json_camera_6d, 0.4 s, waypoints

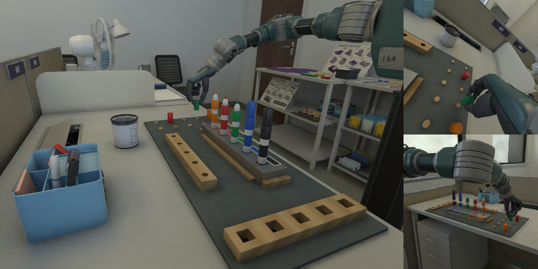R -16 -130 930, -3 93 36, -99 3 -16, 12, tips 15 36 125, 22 63 124, 3 63 123, -10 40 66, -21 39 59. Base. Camera 304, 3 -93 -36
{"arm": {"position": [-0.016, -0.130, 0.930], "rotation": [0.160, 0.359, -0.920, -0.987, 0.028, -0.161], "gripper": 0.012, "thumb": [0.015, 0.036, 0.125], "index": [0.022, 0.063, 0.124], "middle": [0.003, 0.063, 0.123], "ring": [-0.010, 0.040, 0.066], "little": [-0.021, 0.039, 0.059]}, "base": [0.000, 0.000, 0.000]}

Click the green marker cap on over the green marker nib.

{"arm": {"position": [-0.002, -0.197, 0.875], "rotation": [0.162, 0.359, -0.919, -0.986, 0.030, -0.162], "gripper": 0.000, "thumb": [0.015, 0.052, 0.120], "index": [0.021, 0.057, 0.122], "middle": [0.004, 0.055, 0.120], "ring": [-0.010, 0.040, 0.065], "little": [-0.021, 0.039, 0.059]}, "base": [0.000, 0.000, 0.000]}
